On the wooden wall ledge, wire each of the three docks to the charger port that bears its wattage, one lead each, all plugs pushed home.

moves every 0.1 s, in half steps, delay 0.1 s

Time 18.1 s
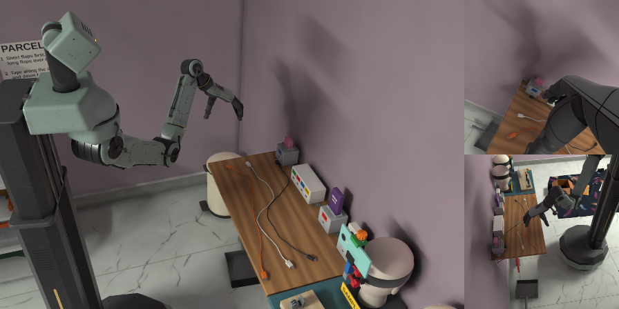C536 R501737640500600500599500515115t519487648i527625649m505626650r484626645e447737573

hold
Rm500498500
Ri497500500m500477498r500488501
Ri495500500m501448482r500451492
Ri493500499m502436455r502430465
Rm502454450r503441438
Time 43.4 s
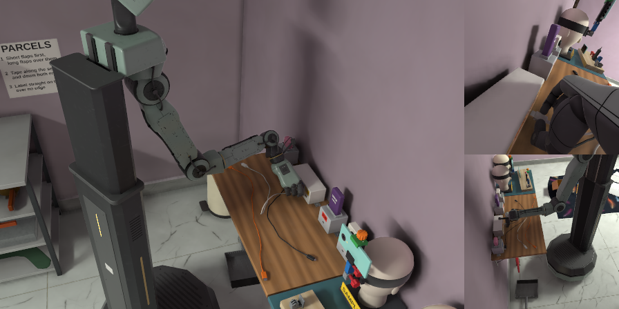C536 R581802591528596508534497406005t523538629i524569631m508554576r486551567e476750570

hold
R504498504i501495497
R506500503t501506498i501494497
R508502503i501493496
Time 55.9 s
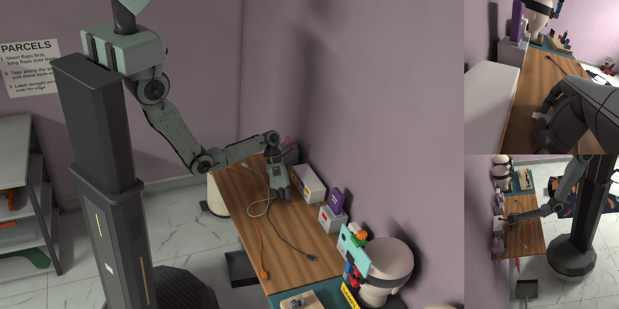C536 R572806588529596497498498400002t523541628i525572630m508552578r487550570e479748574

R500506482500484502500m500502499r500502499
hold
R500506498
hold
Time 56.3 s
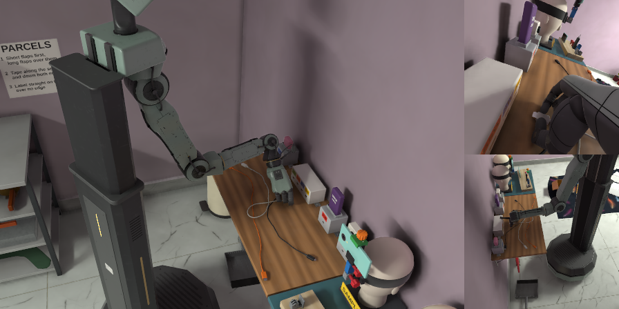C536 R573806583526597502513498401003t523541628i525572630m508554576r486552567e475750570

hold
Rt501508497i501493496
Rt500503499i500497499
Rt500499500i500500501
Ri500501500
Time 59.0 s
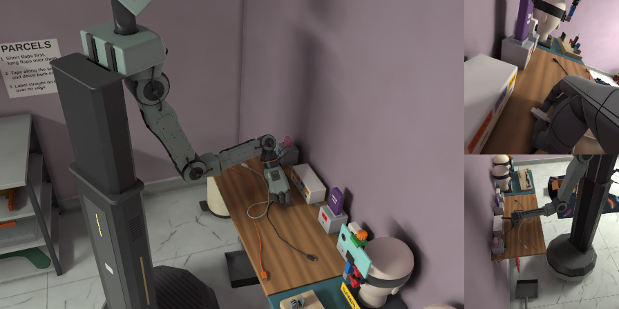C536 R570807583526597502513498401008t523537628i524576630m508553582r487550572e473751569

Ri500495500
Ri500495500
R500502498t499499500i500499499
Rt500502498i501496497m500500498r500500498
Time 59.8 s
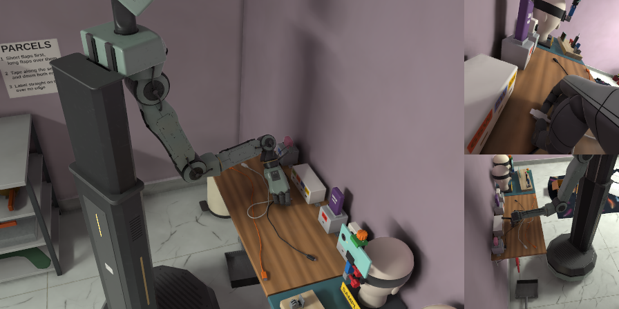C536 R570807583525597502513498401003t523539627i525571630m508552586r487548576e473751569

Rt500503500i500497500m500500496r500500497
Rt501504499i501496499m500500496r500501497
Rt501505499i501495498m500500496r500501497
Rt501504499m500500496r500501497
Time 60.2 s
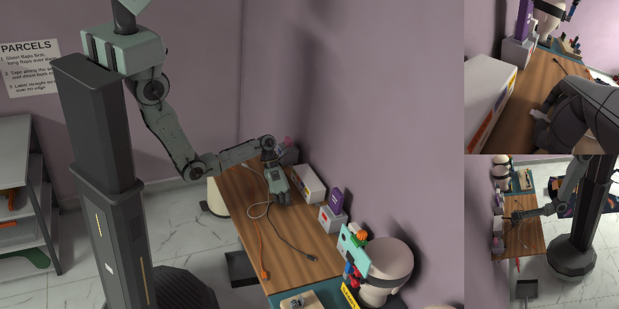C536 R570807583526597502513498401003t522540628i524571631m508552581r487549573e473751569

R500492500500498500500i500496498r500501497
R500480500500496500500m500501498r500501497
R500466502500488498500t501503499r500501498
R501458506500478498500i501497498m500501499r500502499
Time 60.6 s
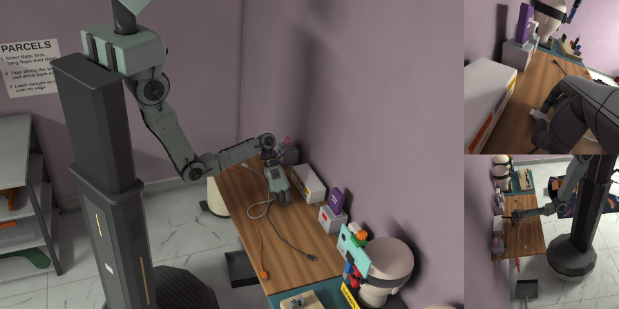C536 R570804583526597502516498401004t523539628i524571631m508553577r486550568e472751568

R500472516498476498500
R501494526498478498500
R501506522500486500500
Ri500497499
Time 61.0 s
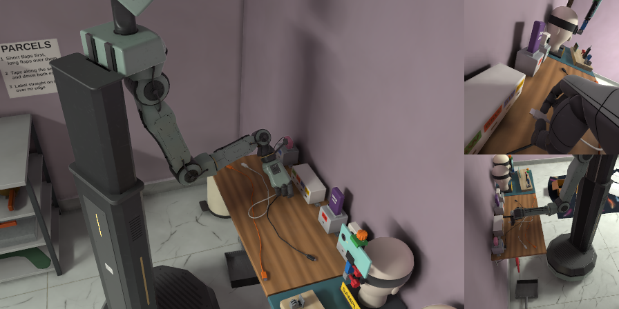C536 R570799586526596506531497405004t523539628i525571630m508554576r486552568e468752567

hold
hold
R517504506500498502500t500505499i501496499
R535508512497498506500
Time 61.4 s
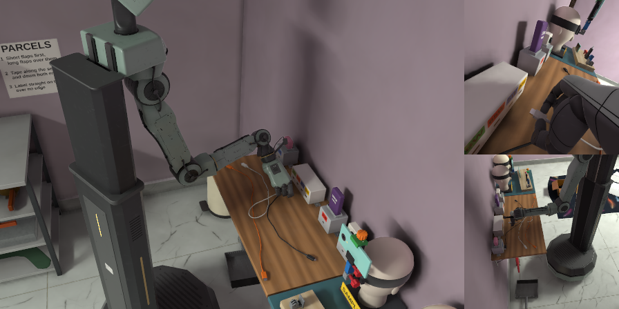C536 R570800588525596507533498406004t523539628i524571630m508554576r486552568e468752567

R537508512497498506500t500505498i501495498
R533506510499498506500t501506497i501494497
R523502507t501504498i501496498
R515498506i501495498
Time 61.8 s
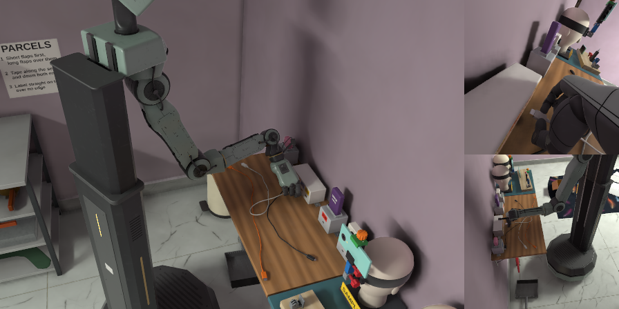C536 R578802590521598506535498406003t523540628i524571631m508554576r486552568e476749571

R508500503i500496498
hold
hold
hold
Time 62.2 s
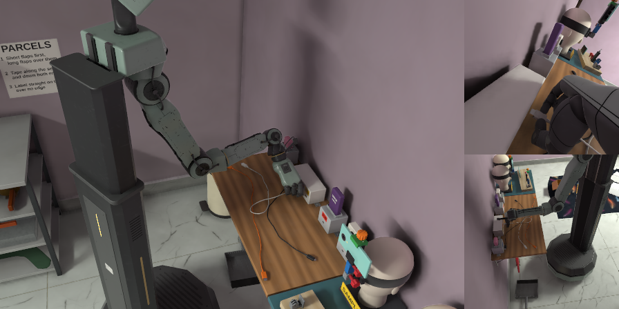C536 R579802591521598506535498406004t523540628i524571631m508554576r486552568e478748572

R504500502498502500500
R506500503498504500500
R506498503
R506500503
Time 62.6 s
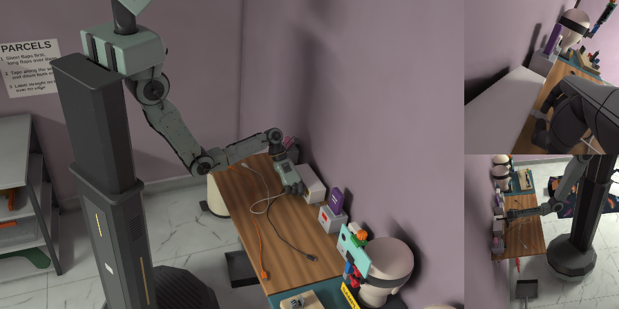C536 R580802591521598505533497406004t523540628i524571631m508554576r486552568e479748573

R506498503
Rt501505498i501495498
R506500503t501506498
R508502503t501507497i501493497
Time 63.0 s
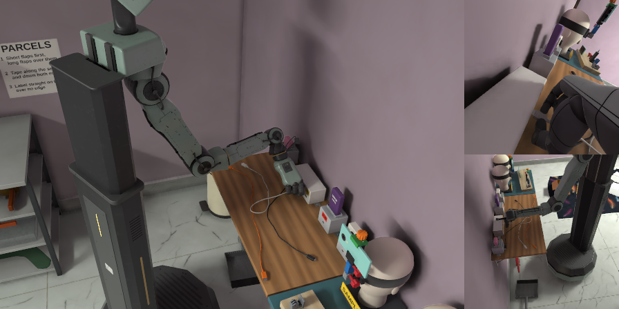C536 R581801591521598505533497406004t522540628i524571631m508554576r486552568e480747573

R508500503
Rt502508497i501491496
Rt503509496i502491495
hold
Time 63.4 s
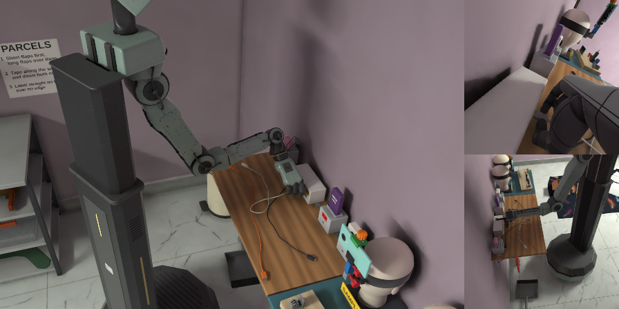C536 R581802591521598505533497406003t522540628i524571631m508554576r486552568e481747573

hold
R504500502500510500500
R504500502500520500500t503514494i502486493
R506500503500518500500t503518491i503483490
R506500503500512500500t504518491
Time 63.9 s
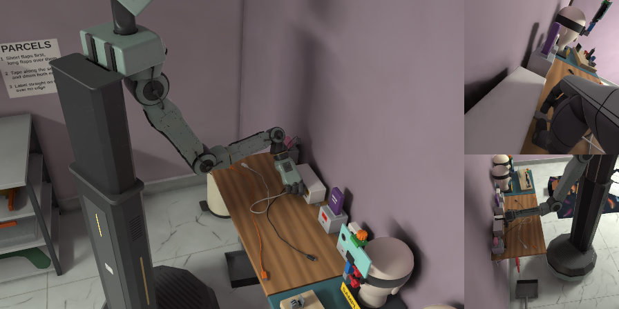C536 R581802592522598503526497403003t522540628i524571631m508554576r486552568e483746575

R507498505t504518491i503482490
R509500507500502502500t505517492i500481489
R512500503
R514500500
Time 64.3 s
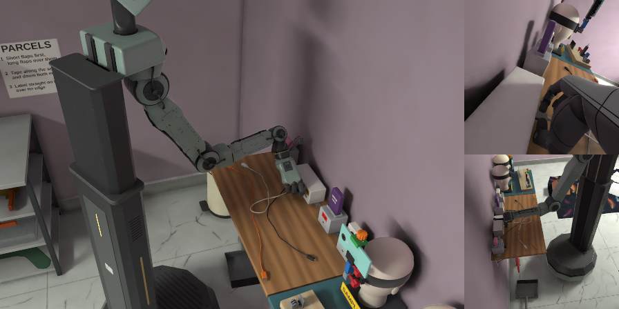C536 R581802592522598502520497402002t521542628i527571631m508554576r486552568e485744576

R514500504
R513500510
R515500506
R518500502
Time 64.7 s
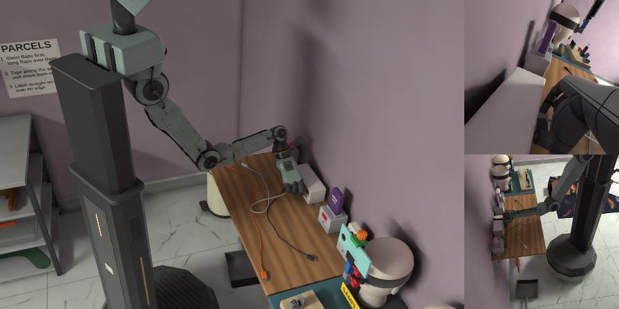C536 R582802592521598501520497402002t520541628i525572631m508554576r486552568e486744577

R520500504
R515500506
Rt504517491
hold
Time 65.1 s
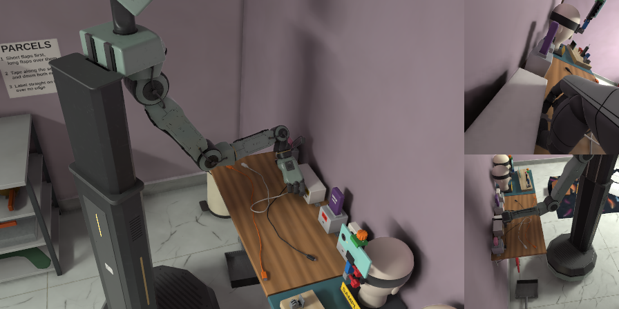C536 R583802592521598501520497402002t520541628i525572631m508554576r486552568e487743577

hold
R506500501t505515493i503483491
R498500498t502506497i501493496
Rt499500500i499500500
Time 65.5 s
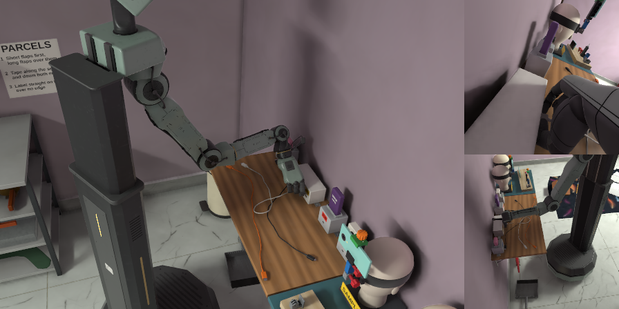C536 R583802592521598502520497402002t519541628i525572631m508554576r486552568e487743577

Rt498499500i497502500
R500500500500500500500
Rt500499500i499501500
R500500500t501498500i499502500
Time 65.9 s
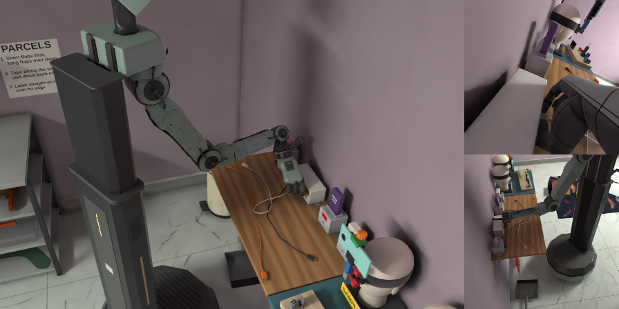C536 R583801592522598502520498402005t519540628i525573632m508554576r486552568e486744577

Rt501495501i499504500
Rt500496500
Rt501499500i499502499m500499505r500498504
R496498500t502500500m500498508r500499506
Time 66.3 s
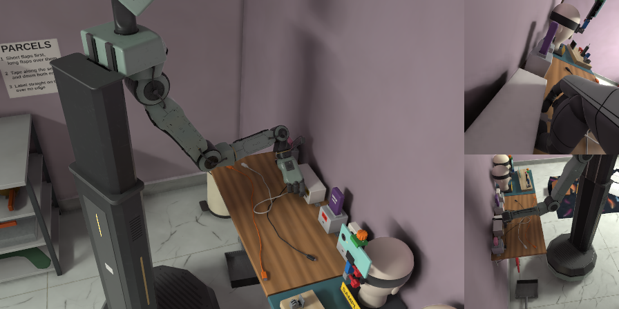C536 R583801592522598502520498402010t520536628i524577632m508554576r486552568e486744577

R483492494m500498509r500499506
R467484488m500500507r500499506
R442482481t501500500m500501505r500498505
R428486475r500498505
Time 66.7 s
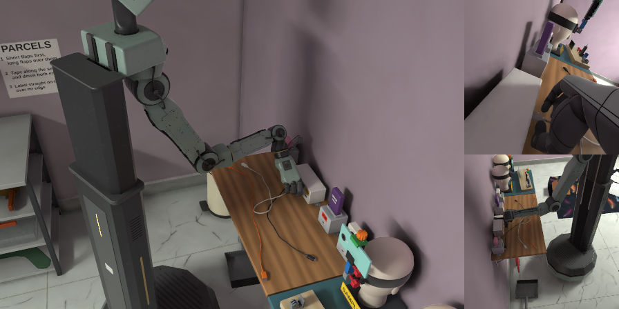C536 R579800591522598502520498402009t521536628i523577631m508551586r487550575e483746575

R452494482m500500502
R485498494
hold
R502502502
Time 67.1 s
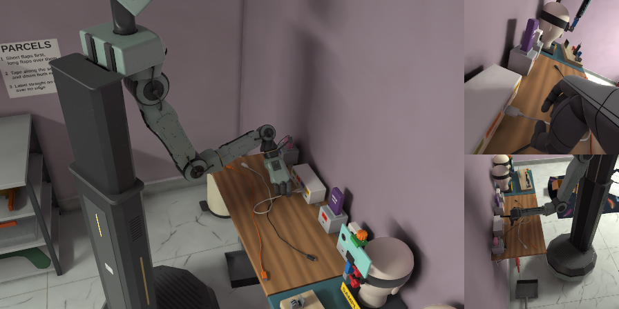C536 R569797587522598502520498402010t522536628i523577631m508552589r487548580e474750570

hold
hold
hold
R498500500
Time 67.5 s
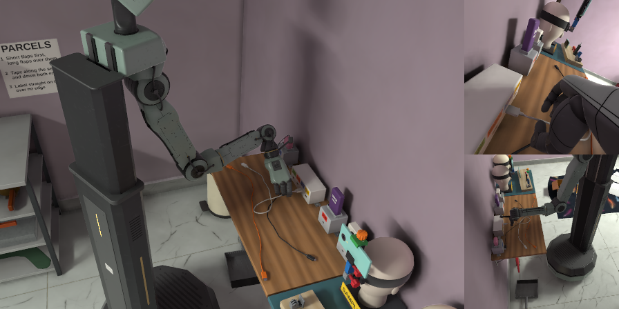C536 R569798588522598502520497402010t522536628i523577631m508552589r487548580e474750570

hold
hold
hold
R486476486500506500500t500496500i499503500
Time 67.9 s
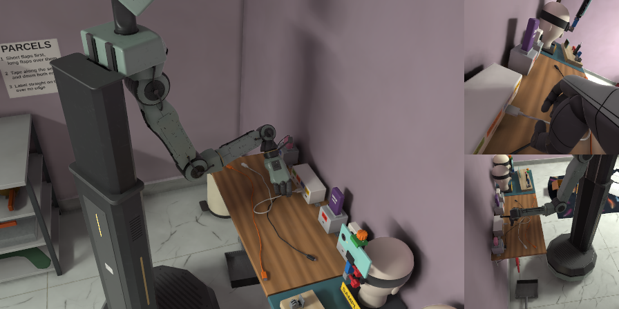C536 R569798588522598502520497402010t522536628i523577631m508552589r487548580e474750570

R470454466500512500500t500493501i499507500
R465460435500520500500t500493500
R468476412500526498500t500496500
R474492398500528498500
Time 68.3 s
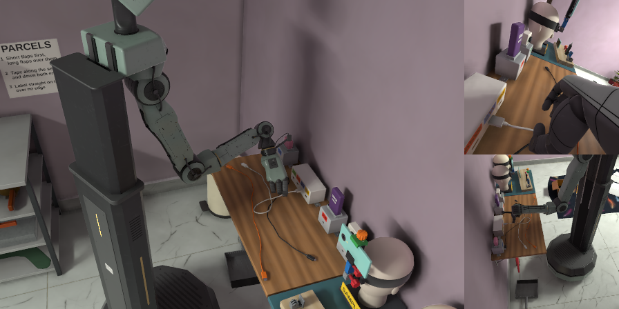C536 R564791580522598500511498401019t522530629i523583631m508552589r487548580e470752567

R478502397500530500500
R480506397498530500500
R480506397498530500500
R478506397498530500500
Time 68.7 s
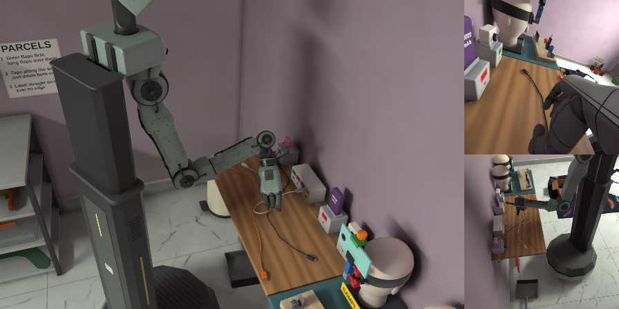C536 R559790557523597496489499401020t522529629i522584631m508552589r487548580e466754560

R478506397498530498500
R480506397498532498500
R480506397498532500500
R480506397498534500500
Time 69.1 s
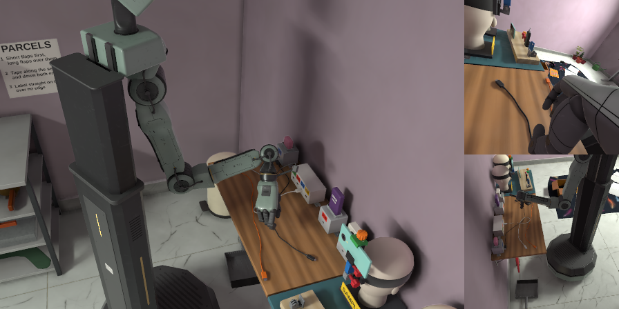C536 R554791534522597491467499406020t522529629i522584631m508552589r487548580e464754555

R480504397496536500500
R482506397496536500500
R482510399498536500500
R483514405498536498500
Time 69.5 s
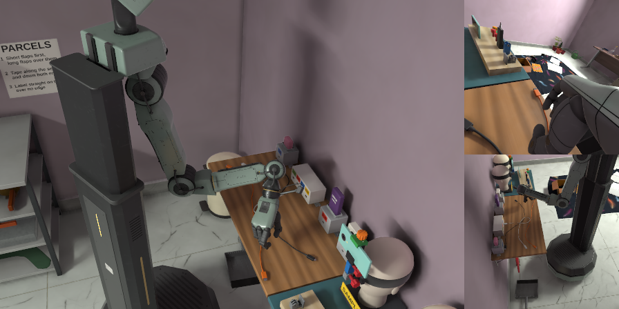C536 R549793511519597485443499418020t522529629i522584631m508552589r487548580e468754551

R484518416498536498500
R486520432498532500500
R488520450498526502500
R493512473498514500500
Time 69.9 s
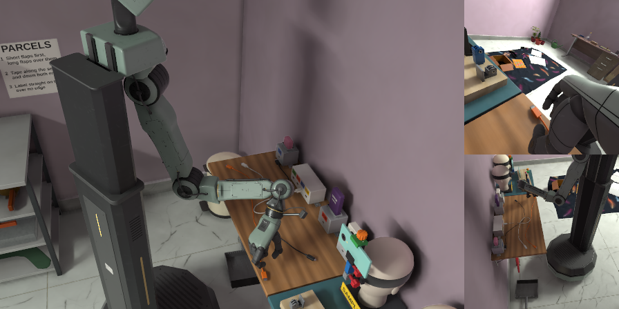C536 R545797492516597480424499435020t522529629i522584631m508552589r487548580e474752545

R497502492498504500500
hold
hold
hold
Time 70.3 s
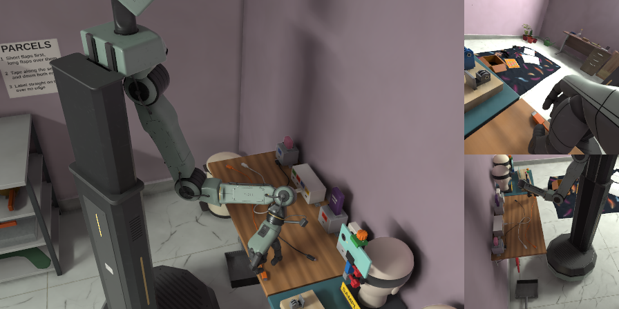C536 R544798489514597479420498441020t522529629i522584631m508552589r487548580e475751544

hold
R502502500
R504502498
hold
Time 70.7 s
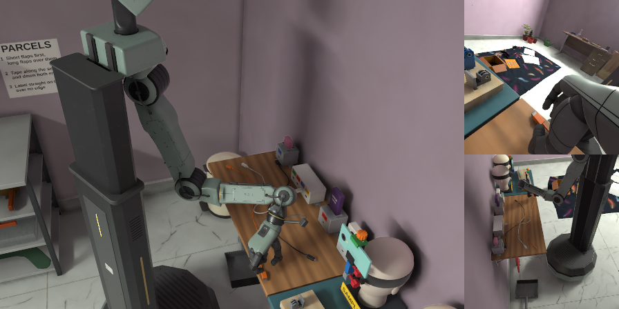C536 R544798489514597478420498440020t522529629i522584631m508552589r487548580e476751544

hold
hold
R490518497500508500500
R481534494500514500500
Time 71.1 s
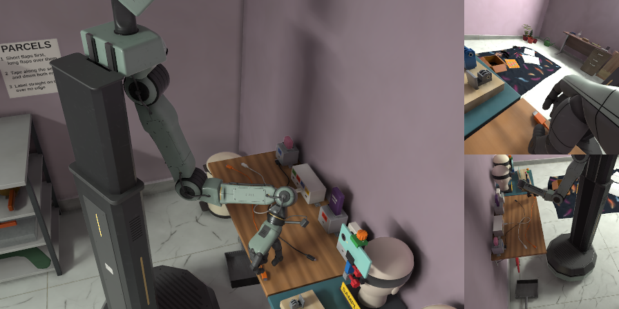C536 R545799488514597478420498440020t522529629i522584631m508552589r487548580e476751544

R487536494500510500500
R498530500
R507516505
R515506510
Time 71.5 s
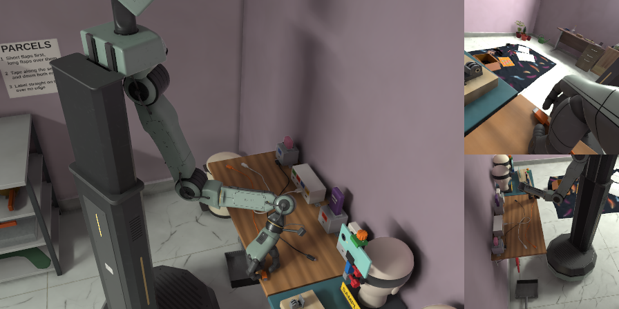C536 R542806487512597477416498446020t522529629i522584631m508552589r487548580e476751543

R515502512
R511502509
R507502505
R504504502
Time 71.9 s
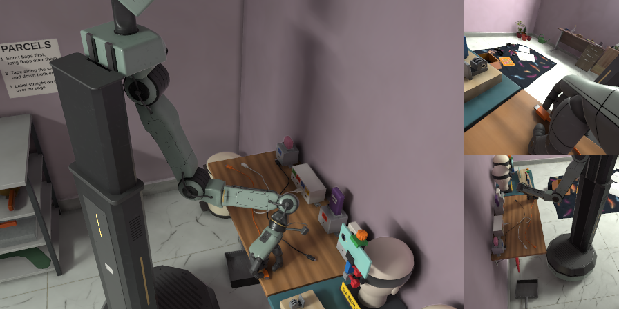C536 R545807489512597477416498446020t522529628i522584631m508552589r487548580e478750543

hold
hold
Rt500502501i501496500
Rt500504501i501495500
Ri501495500
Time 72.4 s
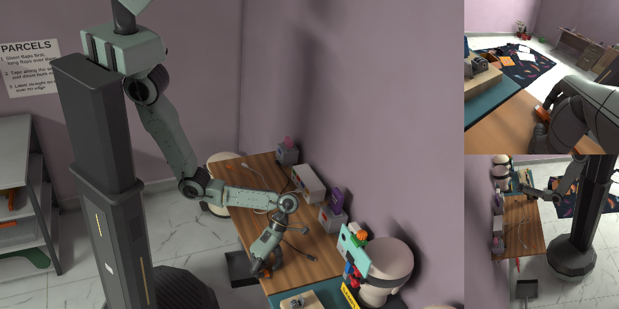C536 R546807490513597478416498446018t522530628i523582631m508552589r487548580e479750543

Ri500495500
R498504498t500502500i500495500
Rt499502500i500495500
Rt500503500i501495500
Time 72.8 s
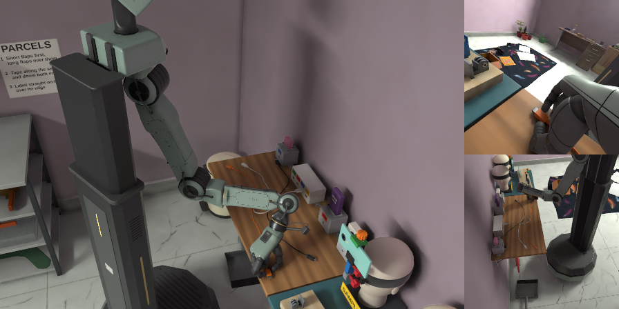C536 R546807490513597478416499446013t523533629i523577631m508552589r487548580e479750543

Rt500504500i501495500
Rt500504500i501495500
Rt499504500i500495500
Rt500501500i500498499
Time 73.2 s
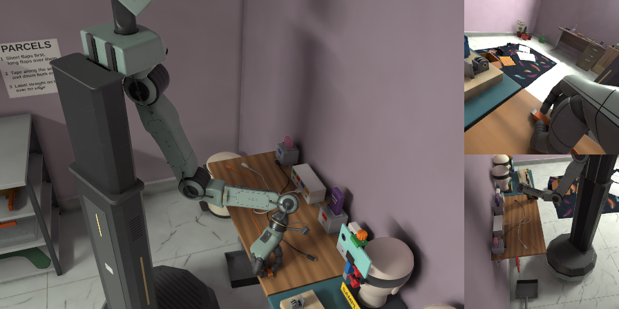C536 R546807490513597478416499446006t523536628i524571631m508552589r487548580e479750543

Rt500504498i501496497m500500497r500501497
Rt501508497i502493495m500500496r500500496
Ri502492496
Rt501508497i501491496m500500496r500500497
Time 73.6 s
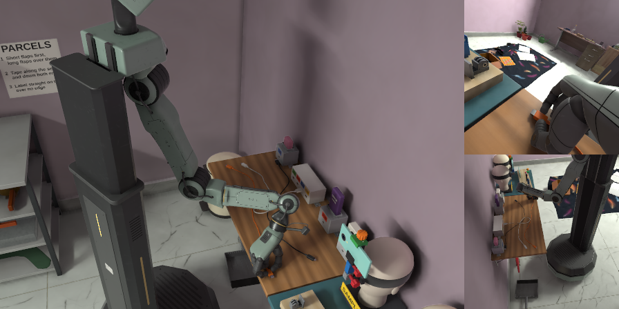C536 R546807490513597478416498446004t522538628i525570630m508552587r487549577e479750543

Rt501508497m500500496r500500497
Rt501509497i501491496m500500496r500500497
Rm500500496r500501497
Rm500500496r500501497
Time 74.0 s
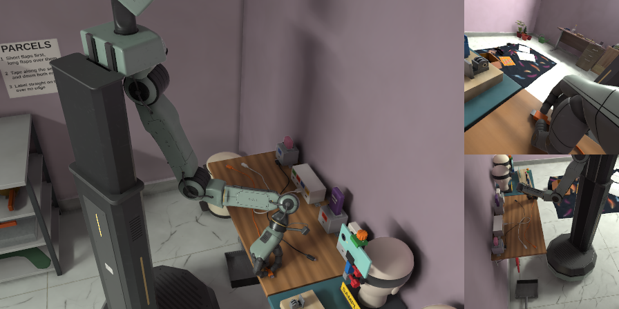C536 R546807490513597478416498446004t522538628i524570630m508552581r487548573e479750543

R498492504500498500500
R495476509500492500500m500501497r500501497
R494456513500482500500t501506498i501493497r500501497
R492442517498470502500t501503499i501496498m500501498
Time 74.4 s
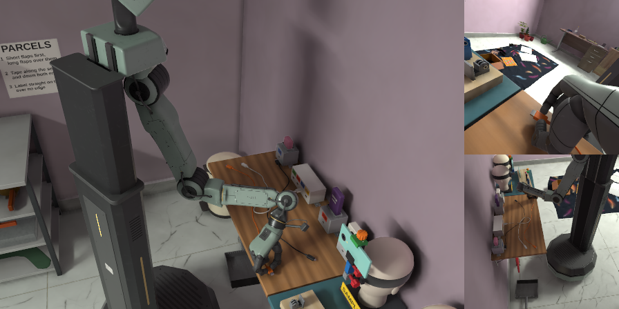C536 R545803491514597478418499442004t522538628i524569631m508553577r487550569e477750544

R492434519498464502500t501504499i501495498m500501499r500502498
R491434521500464502500t501505498i501494497
R491434523500464502500t501506498i501493497
R491432525498464502500t501507497i501493496
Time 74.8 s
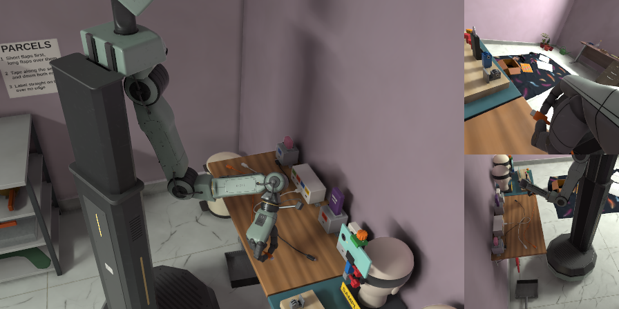C536 R544789496518597482437497423005t522538628i524569631m508554576r486552567e468753547

R492434533498464502500t502508497i502492496
R493438545498464502500t502509496i502491495
R495448558498464502500
R498462570500464502500t502510496i502490495
